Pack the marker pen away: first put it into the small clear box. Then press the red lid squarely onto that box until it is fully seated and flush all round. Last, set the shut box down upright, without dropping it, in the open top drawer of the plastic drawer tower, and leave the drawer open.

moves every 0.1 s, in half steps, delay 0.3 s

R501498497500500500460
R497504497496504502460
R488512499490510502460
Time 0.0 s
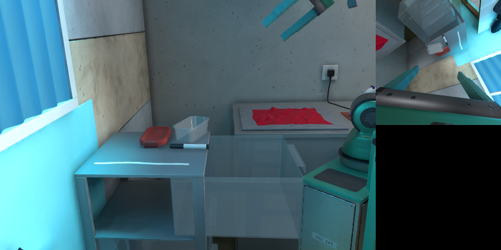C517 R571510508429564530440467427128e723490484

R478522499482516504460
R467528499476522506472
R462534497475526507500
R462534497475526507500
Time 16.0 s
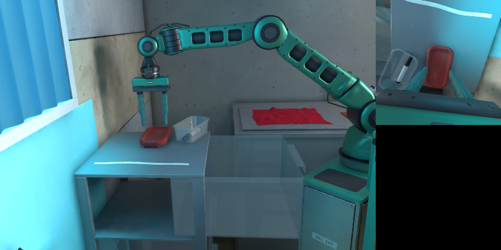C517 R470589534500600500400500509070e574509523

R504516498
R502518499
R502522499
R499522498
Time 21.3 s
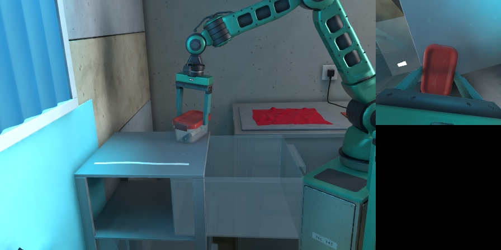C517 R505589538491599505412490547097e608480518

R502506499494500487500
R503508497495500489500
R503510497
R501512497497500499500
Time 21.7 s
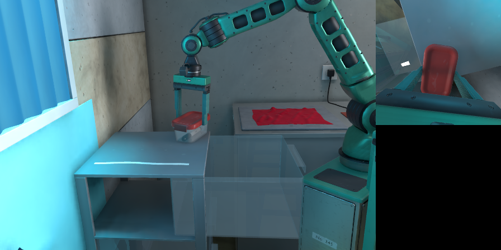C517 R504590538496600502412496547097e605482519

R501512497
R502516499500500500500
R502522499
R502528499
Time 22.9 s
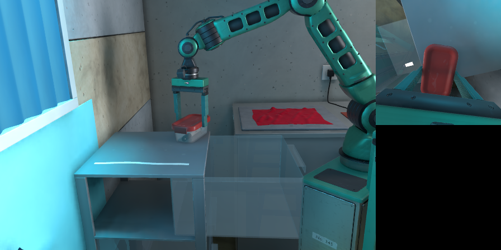C517 R504592538500600500412500547097e601484521

R502506499
R502488499
R502472499
R501460497
R501472497
R501488497
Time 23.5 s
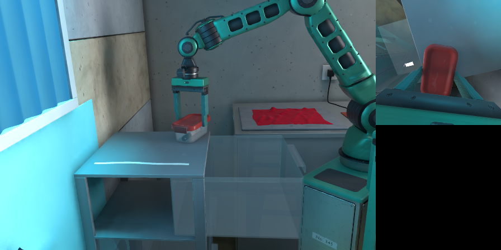C517 R504591538500600500412500547097e602484521

hold
hold
R523496483
R546496467
R570492450
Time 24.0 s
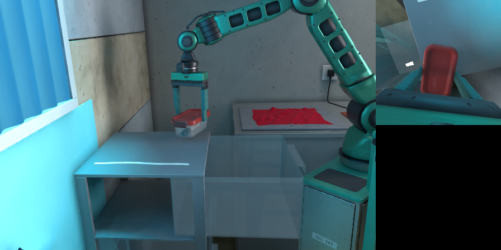C517 R504586538500600500412500547097e603483521

R583496440
R592494436
R591496434
R591494434
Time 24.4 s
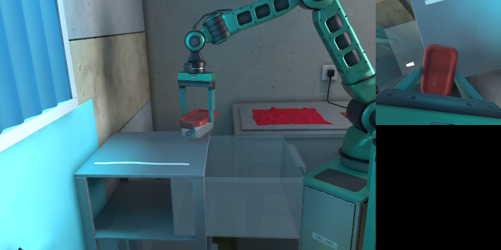C517 R512586533500600500412500547097e610479519

R591496434
R588508437
R582526442
R562558453
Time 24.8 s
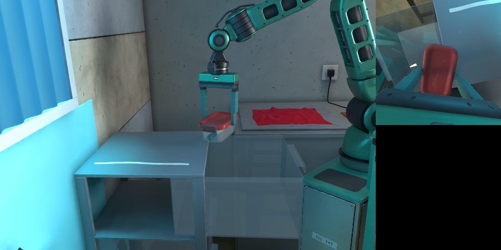C517 R531586520499600500412499547097e627472515

R541584469
R520600485
R508602494
R501606497
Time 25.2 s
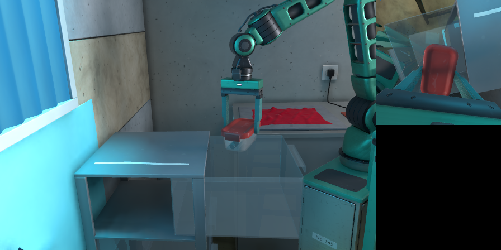C517 R547592508499600500412499547097e638469514

R501604497
R502606499
R502602499
R500586500
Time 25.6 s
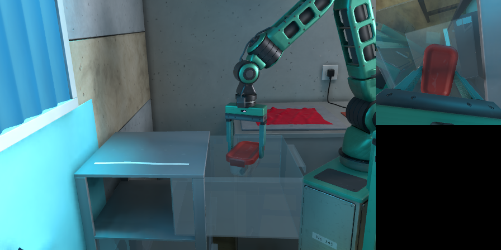C517 R550614506500600500412500547097e626472513

R502568499e425540494
R501546497
R500536496
R502526499
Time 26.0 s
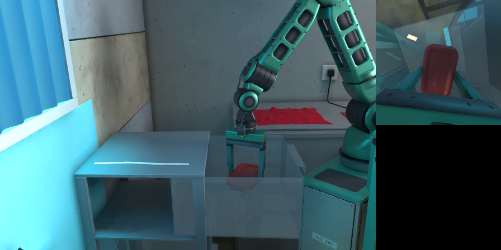C517 R550636506500600500412500547097e610479511

R502522499
hold
hold
R502502499
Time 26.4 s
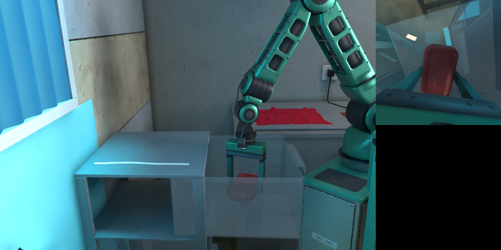C517 R550644506500600500412500547097e603483509

hold
R502504499500500500517
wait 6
R501500497
R501482497
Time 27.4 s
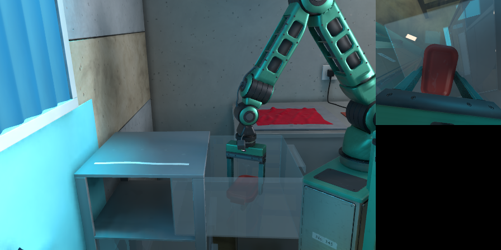C517 R550646506500600500412500547097e602484509

R501456497
R501426497
R501402497
R501388497
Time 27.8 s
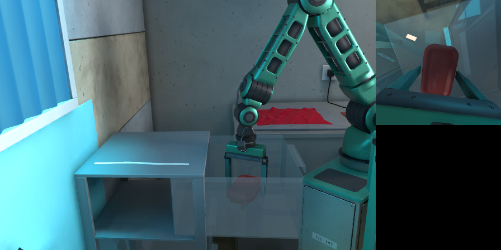C517 R550645506500600500412500547114e602484510

R499386498
R501388497
R501396497
R501414497
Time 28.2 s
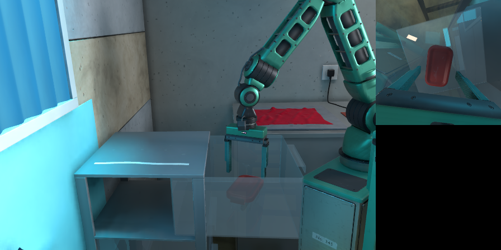C517 R550627506500600500412500547114e617476511

R501438497
R502464499
hold
hold
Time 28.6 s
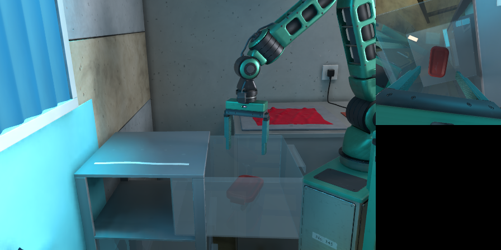C517 R550606506499600500412500547114e632471513

R501500497
hold
hold
hold
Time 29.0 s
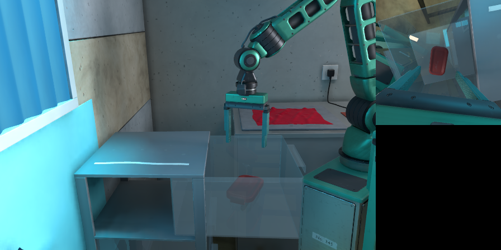C517 R550601507500600500412500547114e635470514

hold
hold
hold
hold
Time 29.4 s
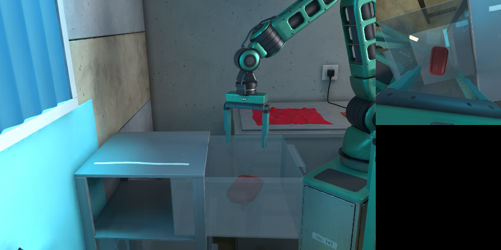C517 R550601506500600500412500547114e635470514

hold
hold
hold
hold
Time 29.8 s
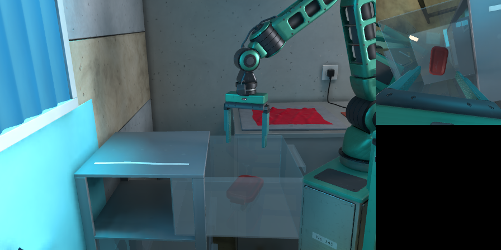C517 R550601506500600500412500547114e635470514

done
